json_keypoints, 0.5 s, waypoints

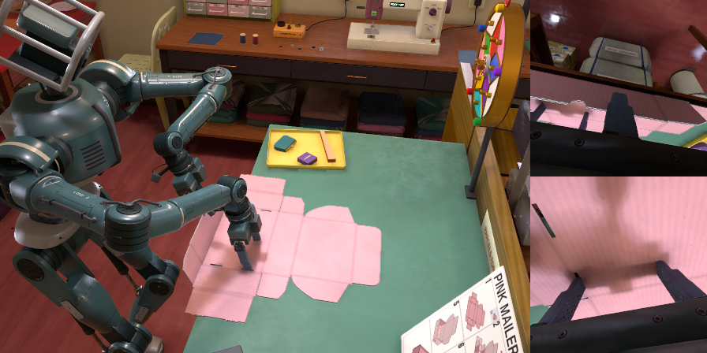R 532 -72 877, 22 0 -97, -1 100 0, 101. L 372 42 924, 42 1 -91, 0 100 1, 0. Base. Camera 765 -1011 1848, -16 78 -60, 98 20 -1
{"right": {"points": [504.7, -72.6, 993.5, 532.0, -133.2, 876.5, 531.2, -11.7, 876.5]}, "left": {"points": [322.3, 41.6, 1032.6, 372.4, 52.3, 923.6, 372.3, 32.3, 923.4]}, "base": [0.0, 0.0, 0.000]}

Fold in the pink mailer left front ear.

{"right": {"points": [505.7, -73.2, 976.8, 532.3, -134.2, 859.9, 531.3, -12.5, 859.6]}, "left": {"points": [300.0, 114.9, 1015.7, 340.3, 125.6, 902.8, 340.2, 105.6, 902.6]}}
